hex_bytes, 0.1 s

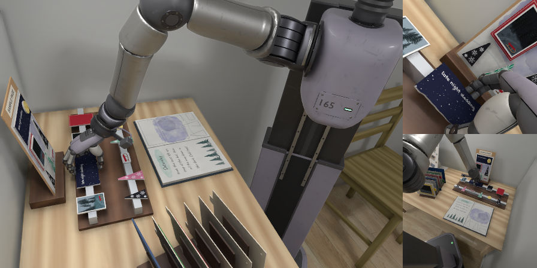R -236 586 578, 0 100 -1, -94 0 -35, 50, tips 13 8 105, 20 70 105, 5 70 105, -8 34 50. Base. Camera 623, 7 61 79, 99 -11 0

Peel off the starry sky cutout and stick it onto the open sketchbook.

80080080080080080091D800800800800800800800800800800800800800800800
